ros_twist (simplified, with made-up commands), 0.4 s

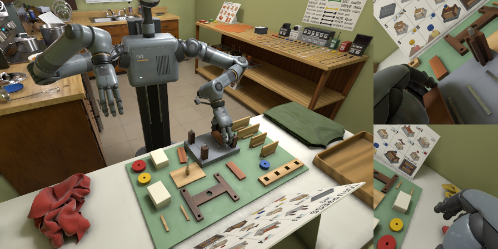R 494 -205 307, 0 0 -100, 100 0 0, 96, tips 17 -13 122, 29 106 123, 6 107 125, -18 107 121. L 533 212 74, 2 -2 -100, -99 -17 -2, 91, tips 16 4 123, 29 -104 124, 6 -104 125, -13 -42 56. Camera 1155 -154 672, -76 25 -60, 31 95 0

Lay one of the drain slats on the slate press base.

right_twist: {linear: {x: 0.000, y: 0.000, z: 0.000}, angular: {x: 0.00, y: 0.00, z: 0.00}}
right_gripper: {position: 0.096}
right_thumb: {thumb_x: 0.000, thumb_y: 0.000, thumb_z: 0.000}
right_index: {index_x: 0.000, index_y: 0.000, index_z: 0.000}
right_middle: {middle_x: 0.000, middle_y: 0.000, middle_z: 0.000}
right_ring: {ring_x: 0.000, ring_y: 0.000, ring_z: 0.000}
left_twist: {linear: {x: 0.000, y: 0.000, z: -0.007}, angular: {x: 0.00, y: 0.00, z: 0.00}}
left_gripper: {position: 0.077}
left_thumb: {thumb_x: 0.000, thumb_y: 0.000, thumb_z: 0.000}
left_index: {index_x: 0.000, index_y: 0.000, index_z: 0.000}
left_middle: {middle_x: 0.000, middle_y: 0.000, middle_z: 0.000}
left_ring: {ring_x: 0.000, ring_y: 0.000, ring_z: 0.000}
